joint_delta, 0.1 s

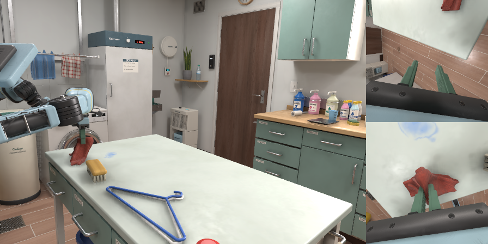R joints 135 7 -94 75 -77 91 -103, 547 6 946, -1 0 -100, -17 -99 1, 8. L joints 144 57 -91 134 77 -87 -13, 481 224 1012, 58 1 -82, -82 0 -58, 40. Torso joints 338. Base. Camera 113 -1232 1300, 64 74 -20, 76 -65 3

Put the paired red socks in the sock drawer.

R523502516498516527498501
